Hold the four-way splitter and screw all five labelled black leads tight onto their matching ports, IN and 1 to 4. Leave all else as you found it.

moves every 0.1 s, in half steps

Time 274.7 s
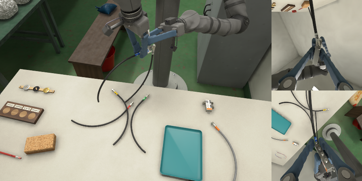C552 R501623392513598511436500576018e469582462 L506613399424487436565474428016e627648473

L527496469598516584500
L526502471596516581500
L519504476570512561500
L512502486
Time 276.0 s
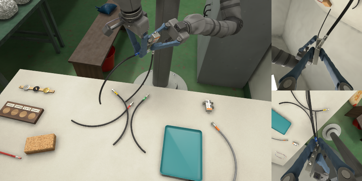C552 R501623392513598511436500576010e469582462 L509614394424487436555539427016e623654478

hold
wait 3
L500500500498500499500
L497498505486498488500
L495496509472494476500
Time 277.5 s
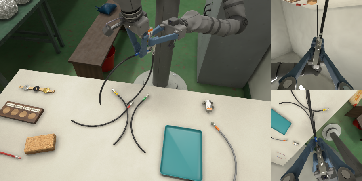C552 R501623392513598511436500577010e469582462 L507613398425487436566490425016e626650474

hold
L500498500498500499500
L500500500497500496500
L497500505484498487500
L494502508470494475500
L489504512458492465500
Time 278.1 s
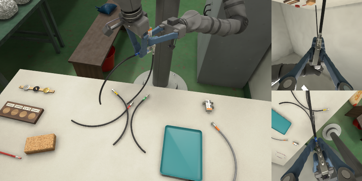C552 R501623392513598511436500577010e469582462 L506613398424487436565482427016e627649474

L489506512453492460500
L489508512450492456500
L489508512451492459500
L493506510465494468500
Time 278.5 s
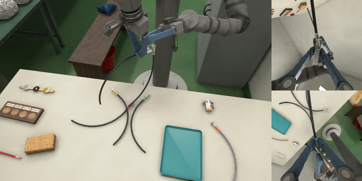C552 R501623392513598511436500577010e469582462 L504614401424487436561452438016e628647472

L495504504
hold
hold
hold
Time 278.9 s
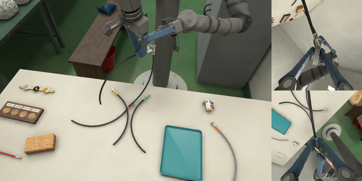C552 R501623392513598511436500577010e469582462 L503615401424487436558442443016e629645470

L503500499498500499500
hold
hold
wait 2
R500500500502500501512
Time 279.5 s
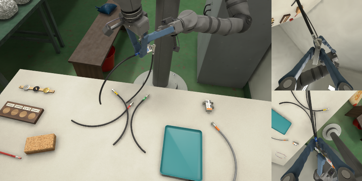C552 R501623392513598511436500577010e469582462 L503615401424487436558441443016e629645470

hold
hold
hold
hold
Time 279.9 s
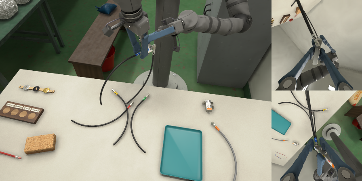C552 R501623392513598512436499577022e470581461 L504615401424487436558441444016e629645470

hold
hold
hold
L501498498510502507500
R500498500499500502500 L507492490535506529500
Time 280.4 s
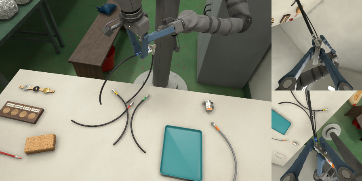C552 R501623392513598512436499577022e470581461 L504615401424487436558443442016e629645470

L515488483562510554500
L522488475584514573500
L525492473595516583500
L527498469598516584500
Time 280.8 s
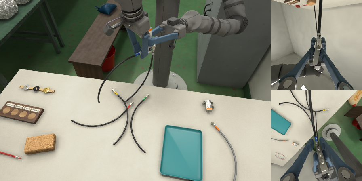C552 R501623392512599512436499577022e470581461 L507613398424487436565494424016e627649474

L526502471590514578500
L518504478564510555500
hold
L505500496515502515500
